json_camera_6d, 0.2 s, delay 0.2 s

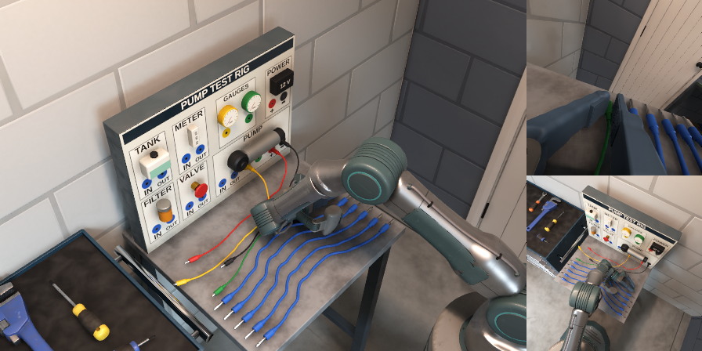R 193 46 1581, 72 -24 65, 67 44 -59, 9. Base. Camera 2057, 0 -70 -71
{"arm": {"position": [0.193, 0.046, 1.581], "rotation": [0.144, -0.867, -0.478, 0.674, 0.439, -0.594], "gripper": 0.009}, "base": [0.000, 0.000, 0.000]}

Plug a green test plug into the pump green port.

{"arm": {"position": [0.196, 0.016, 1.546], "rotation": [0.007, -0.877, -0.481, 0.843, 0.264, -0.468], "gripper": 0.000}, "base": [0.000, 0.000, 0.000]}
